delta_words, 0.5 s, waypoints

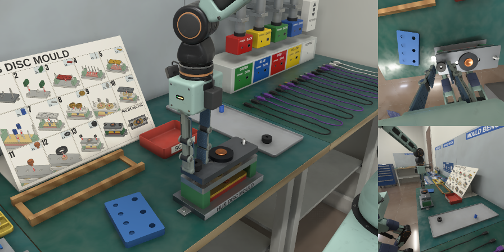R 14 435 686, 0 100 -1, 63 1 78, 35. Base. Camera 561, 0 46 89, 100 0 0

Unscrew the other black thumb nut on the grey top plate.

R right 0 cw 68 tipright 1 B500500500
